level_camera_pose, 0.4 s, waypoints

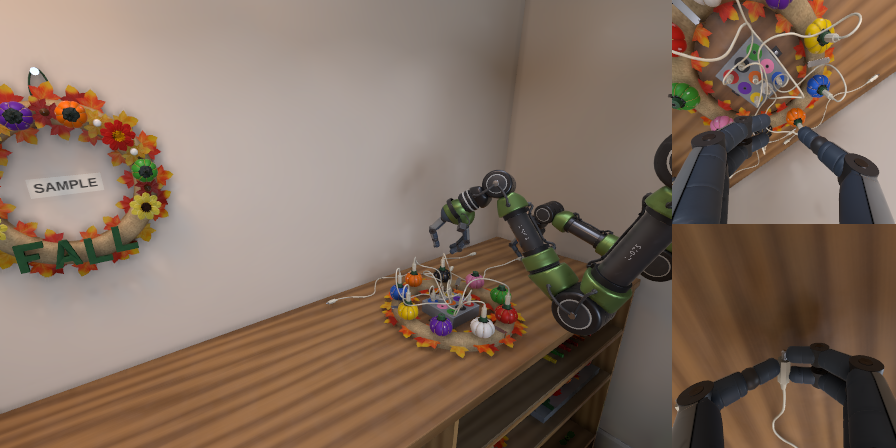R 735 602 1301, -2 100 4, 40 4 -92, 5, tips 0 -12 127, 12 10 129, -12 11 130. L 315 396 976, -17 95 28, -95 -23 19, 30, tips 0 24 145, 12 -23 147, -12 -23 147. Base. Camera 630, -1 31 95, 100 3 0
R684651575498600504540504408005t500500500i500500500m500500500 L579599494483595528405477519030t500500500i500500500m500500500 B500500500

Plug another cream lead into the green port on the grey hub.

R681615574491600501535504407000t500508495i500495497m500492495 L582598507503592539400501505030
